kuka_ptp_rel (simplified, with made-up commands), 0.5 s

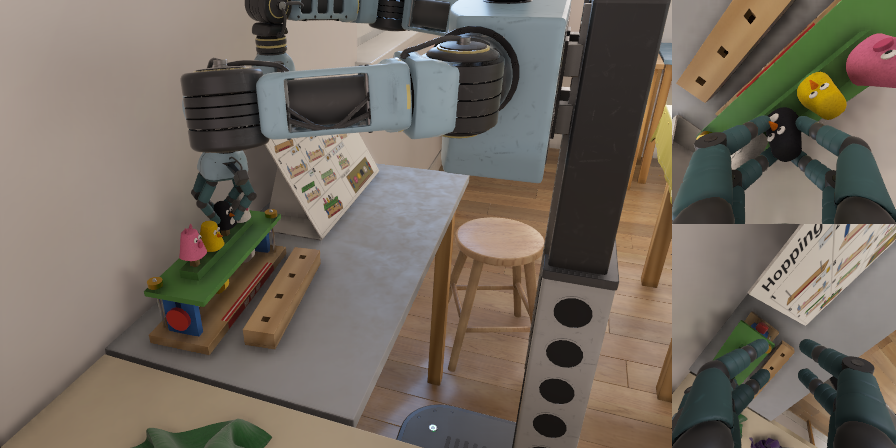R joints 93 27 -85 90 -87 96 19, 492 -76 286, 0 1 -100, -72 -69 -1, 31, tips 19 -24 131, 19 24 131, -19 24 131, -19 -24 131. L joints 91 36 -103 97 -100 72 117, 515 123 167, 17 -2 -99, 59 80 9, 24, tips 19 20 129, 19 -21 129, -19 -11 129, -19 11 128. Torso joints 727. Base. Camera -39 902 631, 34 -81 -47, -93 -37 -3

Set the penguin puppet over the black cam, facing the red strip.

R: PTP_REL {A1 0.01, A2 0.10, A3 0.02, A4 0.15, A5 0.01, A6 -0.01, A7 0.05}
L: PTP_REL {A1 2.37, A2 1.37, A3 1.48, A4 2.55, A5 1.83, A6 2.72, A7 0.43}
L: GRIP(61.4)
L: SET_thumb({thumb_x -0.7, thumb_y 18.9, thumb_z 2.4})
L: SET_index({index_x 0.0, index_y -18.0, index_z 2.3})
L: SET_middle({middle_x 0.0, middle_y -27.8, middle_z 2.9})
L: SET_ring({ring_x 0.0, ring_y 27.8, ring_z 2.9})
